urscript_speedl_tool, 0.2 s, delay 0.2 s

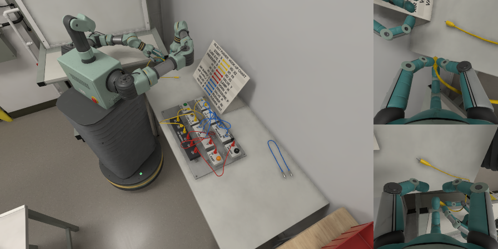R -89 921 1192, -23 96 -14, -97 -23 3, 29, tips 0 -23 133, 20 12 133, -19 11 133. L -183 951 1261, 80 59 -7, -37 40 -84, 6, tips 0 10 145, 10 -6 145, -10 -6 145. Base. Camera 1044, 0 82 57, 100 0 0

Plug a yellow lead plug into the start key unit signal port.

speedl(in_tool([0.028, -0.009, -0.012, 0.32, -0.07, -0.61]), a=5) # right
rq_move(202) # right
set_thumb([0.000, 0.000, 0.000]) # right
set_index([0.000, 0.000, 0.000]) # right
set_middle([0.000, 0.000, 0.000]) # right
speedl(in_tool([-0.051, -0.028, 0.040, -0.12, -0.47, -0.16]), a=5) # left
rq_move(216) # left
set_thumb([0.000, 0.000, 0.000]) # left
set_index([0.000, 0.000, 0.000]) # left
set_middle([0.000, 0.000, 0.000]) # left
set_base([0.000, 0.000, 0.00])
